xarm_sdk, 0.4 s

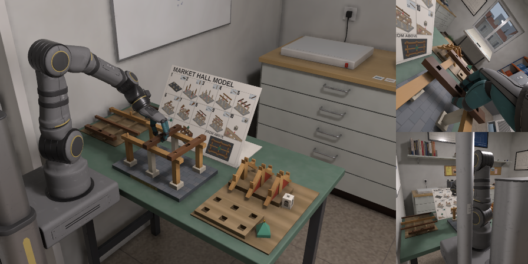R 354 -124 143, 0 -14 -99, 3 -99 14, 16, tips 13 25 104, 17 53 105, 4 53 106. Base. Camera -498 -949 803, 69 54 -48, 61 -79 0
arm.set_servo_cartesian([354.4, -124.3, 143.4, 171.9, 0.5, 1.6])
arm.set_gripper_position(164)
arm.move_thumb(12.9, 25.1, 104.1)
arm.move_index(17.3, 53.3, 105.0)
arm.move_middle(3.6, 53.2, 105.5)
base.move(0.0, 0.0, 0.0)

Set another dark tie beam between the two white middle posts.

arm.set_servo_cartesian([354.2, -124.3, 139.5, 172.0, 0.3, 1.6])
arm.set_gripper_position(218)
arm.move_thumb(12.9, 22.1, 104.3)
arm.move_index(17.4, 55.1, 105.2)
arm.move_middle(3.6, 56.3, 105.7)
base.move(0.2, 0.0, 0.0)
